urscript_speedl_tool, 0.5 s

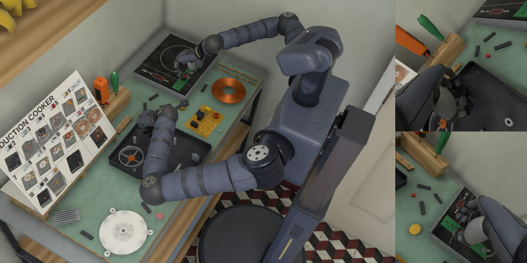R 50 1291 1303, 0 100 0, -93 0 37, 24, tips 15 27 125, 23 67 125, 7 67 126, -10 40 66, -22 39 59. L -69 1352 1048, 0 100 0, 70 0 -71, 13, tips 17 -27 106, 18 -66 108, 6 -45 63, -10 -42 56, -22 -42 51. Base. Camera 2253, 7 79 61, 100 -8 0

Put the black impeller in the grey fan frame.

speedl(in_tool([0.000, 0.000, 0.000, 0.00, 0.00, 0.00]), a=5) # right
rq_move(191) # right
set_thumb([0.000, 0.000, 0.000]) # right
set_index([0.000, 0.000, 0.000]) # right
set_middle([0.000, 0.000, 0.000]) # right
set_ring([0.000, 0.000, 0.000]) # right
set_little([0.000, 0.000, 0.000]) # right
speedl(in_tool([-0.218, 0.035, 0.009, 0.01, 0.00, -0.07]), a=5) # left
rq_move(255) # left
set_thumb([0.000, 0.000, 0.000]) # left
set_index([0.000, 0.000, 0.000]) # left
set_middle([0.000, 0.000, 0.000]) # left
set_ring([0.000, 0.000, 0.000]) # left
set_little([0.000, 0.000, 0.000]) # left
set_base([0.000, 0.000, 0.000])
